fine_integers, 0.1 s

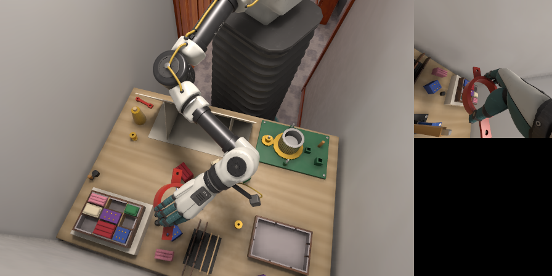R 267 -709 278, -49 -26 -83, 19 -96 19, 96, tips 16 -7 124, 21 108 123, 4 108 125, -13 105 122, -28 100 104. Base. Camera 418 -744 953, -32 30 -90, 69 72 -1
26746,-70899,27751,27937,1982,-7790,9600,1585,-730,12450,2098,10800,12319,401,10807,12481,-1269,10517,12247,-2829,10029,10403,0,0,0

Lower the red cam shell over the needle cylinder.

28405,-68525,27593,27883,4377,-8475,8542,1571,3677,12544,1862,8456,12814,501,9607,12581,-1096,9996,12288,-2829,10033,10401,8,18,-1
